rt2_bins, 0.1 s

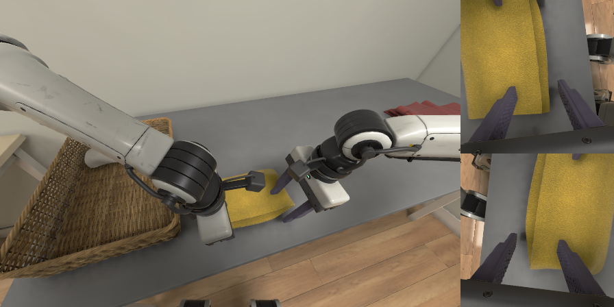R 362 -137 822, 6 23 -97, 96 27 13, 67. L 321 12 822, 17 -17 -97, -96 -26 -13, 67. Base. Head 0 46. Camera 151 0 1234, 70 0 -72, 0 -100 0

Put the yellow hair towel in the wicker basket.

0 128 128 123 128 127 128 122 128 128 124 128 127 128 121 128 128 128 128 128
